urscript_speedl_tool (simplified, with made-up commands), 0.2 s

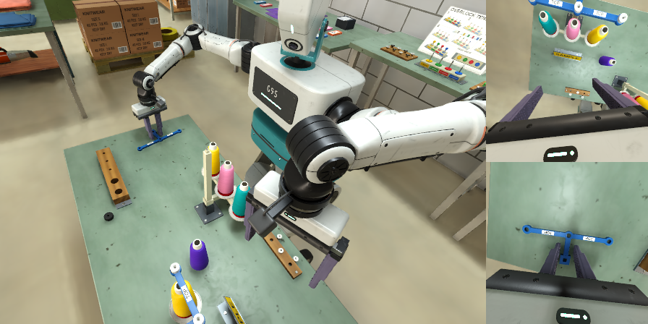R -343 756 919, 0 100 0, -73 1 -68, 33. L 98 451 221, 0 100 0, -79 0 61, 128. Base. Camera 1499, 4 70 71, 100 -6 0

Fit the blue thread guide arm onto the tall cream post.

right: speedl(in_tool([0.002, -0.004, 0.001, 0.00, 0.00, 0.00]), a=5)
right: rq_move(254)
left: speedl(in_tool([0.000, 0.000, 0.000, 0.00, 0.00, 0.00]), a=5)
left: rq_move(0)
set_base([0.000, 0.000, 0.00])
